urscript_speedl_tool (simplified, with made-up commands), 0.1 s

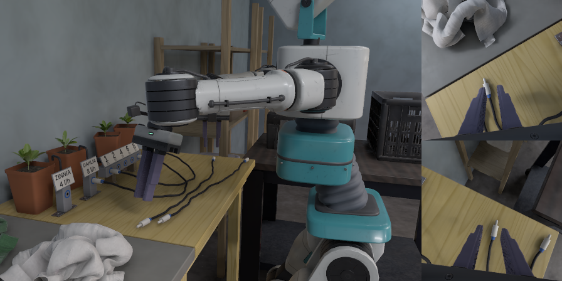R 6 339 1396, -1 94 34, 100 0 2, 36. L -163 339 846, -22 94 -25, -77 -1 64, 22. Base. Camera 413, 0 23 97, 100 -1 0

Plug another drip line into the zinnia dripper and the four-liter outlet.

right: speedl(in_tool([0.002, 0.019, 0.028, -0.15, 0.01, 0.35]), a=5)
right: rq_move(183)
left: speedl(in_tool([0.005, -0.017, 0.033, 0.14, -0.03, -0.37]), a=5)
left: rq_move(211)
set_base([0.000, 0.000, 0.00])
